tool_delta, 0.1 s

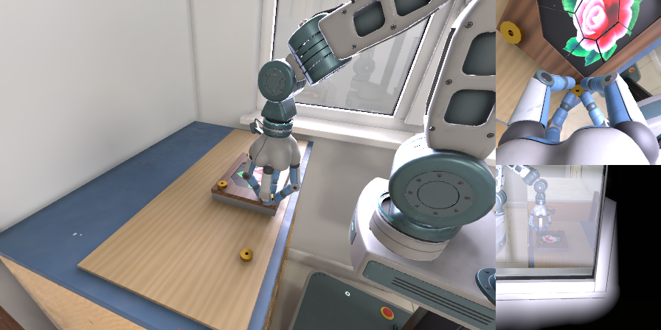R 66 334 427, 0 100 0, 94 0 -33, 20, tips 0 -21 155, 19 0 156, 0 18 155, -19 0 156. Base. Camera 393, 2 51 86, 100 -4 0

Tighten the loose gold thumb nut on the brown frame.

R500499500500500497487t500501500i498499499m500499499r502499499 B500500500
